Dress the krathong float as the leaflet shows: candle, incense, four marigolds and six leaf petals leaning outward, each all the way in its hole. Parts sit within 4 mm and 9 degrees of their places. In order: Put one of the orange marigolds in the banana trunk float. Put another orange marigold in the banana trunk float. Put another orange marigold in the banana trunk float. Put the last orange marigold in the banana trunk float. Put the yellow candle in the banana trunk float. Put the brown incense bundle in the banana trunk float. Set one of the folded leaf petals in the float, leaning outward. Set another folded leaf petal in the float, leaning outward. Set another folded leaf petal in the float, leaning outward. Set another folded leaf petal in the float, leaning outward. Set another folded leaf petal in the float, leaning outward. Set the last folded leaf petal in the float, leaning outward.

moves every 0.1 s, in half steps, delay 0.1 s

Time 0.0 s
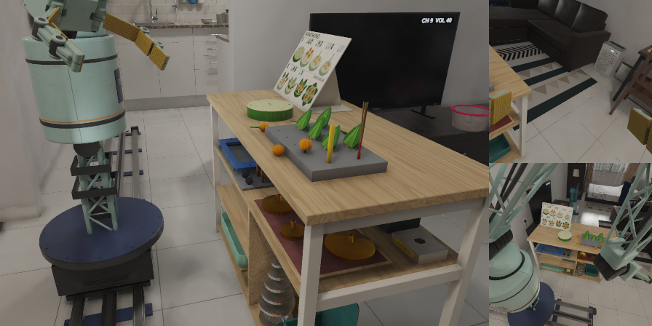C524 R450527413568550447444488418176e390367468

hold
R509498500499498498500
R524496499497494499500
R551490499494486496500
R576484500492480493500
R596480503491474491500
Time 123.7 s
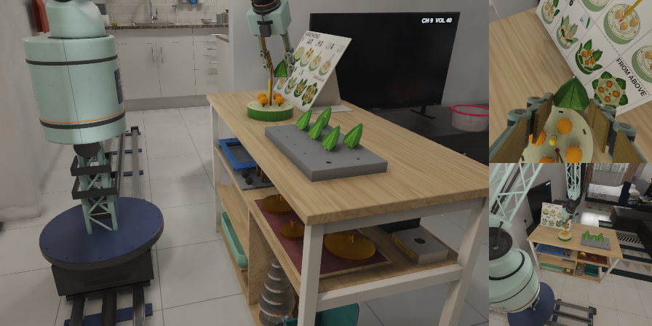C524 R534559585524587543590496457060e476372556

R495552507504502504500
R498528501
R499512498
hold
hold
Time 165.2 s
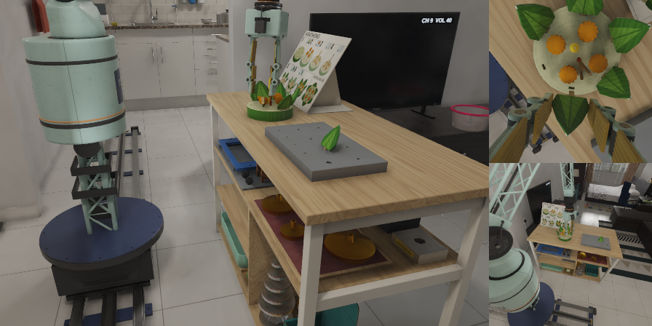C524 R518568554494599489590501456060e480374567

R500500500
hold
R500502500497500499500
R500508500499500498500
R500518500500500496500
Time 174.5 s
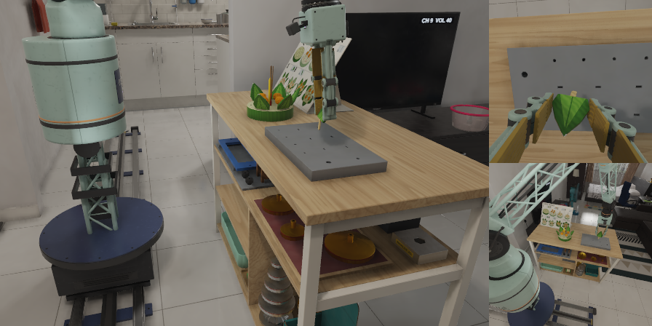C524 R553564478511599493494508599059e478389517

R484488535510536502500
R482490536508536503500
R484492535507538501500
R482492536507538501500
R482492536507536501500
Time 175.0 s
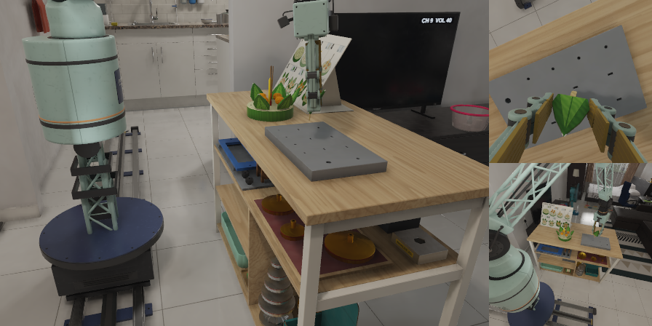C524 R549561487510599496530501596059e476384522

R483496538505536502500
R482494536506536504500
R484494535505536502500
R482494536508536503500
R481496539507536501500
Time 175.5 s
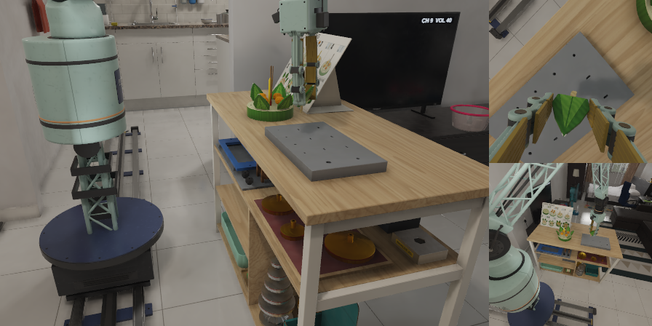C524 R543559498508600498563497577059e474379528

R482496536505538502500
R480496537506538504500
R483494538506536504500
R483496538506536504500
R481498539506536504500
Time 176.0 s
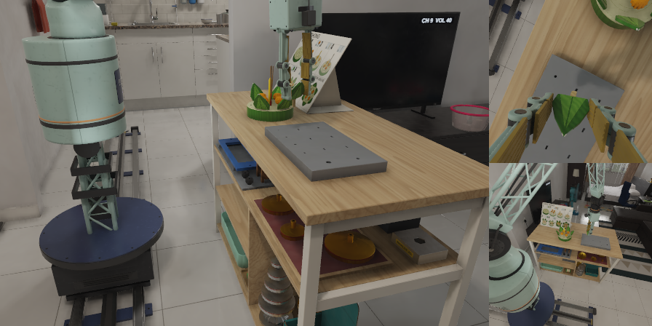C524 R539558507506600500585495553059e473376532

R480498537504536504500
R480498537504536504500
R482496536504536503500
R482498536504536503500
R481498539504538504500
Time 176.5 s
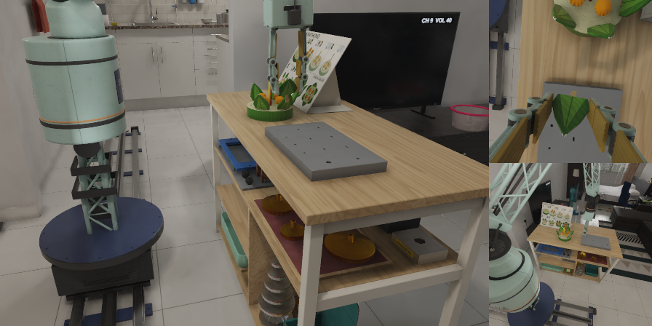C524 R534557517504600501598496520059e472373537

R481498539504538504500
R481498539504536504500
R483498538504536504500
R482500536504536504500
R480500537504536504500
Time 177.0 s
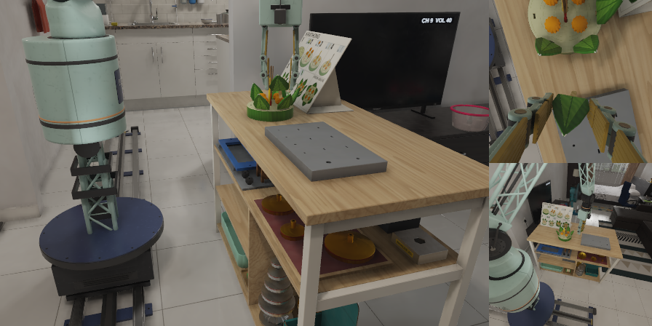C524 R528557529501600503598499480059e471370543

R481498539504536503500
R481498539503538505500
R481500539503538505500
R481500539503536505500
R481500539503536505500
